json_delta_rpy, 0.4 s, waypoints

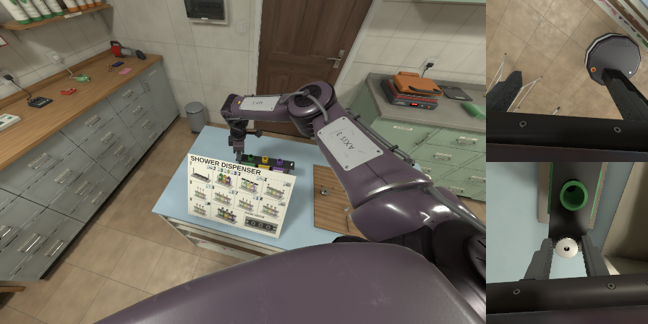R 624 -157 145, 0 0 -100, -96 28 0, 35. L 326 485 456, 0 0 -100, 0 -100 0, 110. Base. Head -17 52. Camera 128 -20 749, 59 -19 -79, -30 -95 0

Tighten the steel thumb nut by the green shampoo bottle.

{"right": {"position": {"x": 0.4, "y": 0.0, "z": 0.1}, "rotation": {"roll": -0.2, "pitch": -0.2, "yaw": 39.3}, "grip": 0.00}, "left": {"position": {"x": 0.1, "y": 0.5, "z": 0.1}, "rotation": {"roll": 0.1, "pitch": -0.1, "yaw": 0.1}}, "head": {"pan": 0.2, "tilt": 0.0}}
